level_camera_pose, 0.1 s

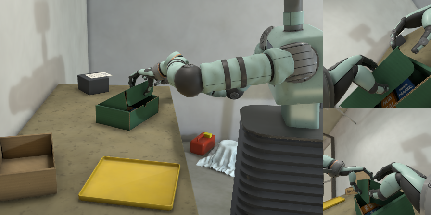R -26 401 1453, -14 20 -97, -83 -56 0, 33, tips 9 18 104, 17 61 105, 4 64 105. L -74 415 1370, -36 92 18, 82 40 -40, 47, tips 13 -9 104, 17 -68 106, 3 -70 105. Base. Camera 537, 1 34 94, 100 -4 0
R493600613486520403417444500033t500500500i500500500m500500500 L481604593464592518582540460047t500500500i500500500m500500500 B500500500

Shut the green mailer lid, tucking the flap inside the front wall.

R497600621486520403417444500030t504501500i500499501m500496500 L481604593464592518582540460032t500494500i500503500
